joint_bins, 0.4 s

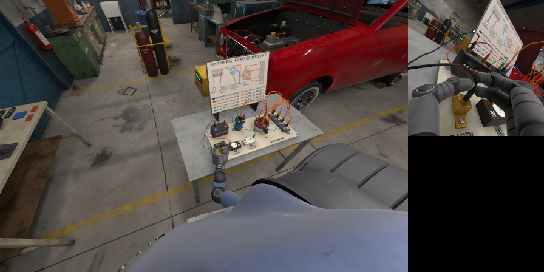R joints -19 21 -28 108 64 -4 68, 581 -391 902, 85 -52 -1, -43 -71 55, 2, tips 0 -17 159, 15 8 161, -15 8 161. Torso joints 913. Base. Camera 119 -38 1722, 56 -26 -79, -43 -90 0

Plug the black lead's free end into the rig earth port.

128 128 128 128 128 128 128 0 128 140 121 128 121 122 128 119 123 128 128 128 128
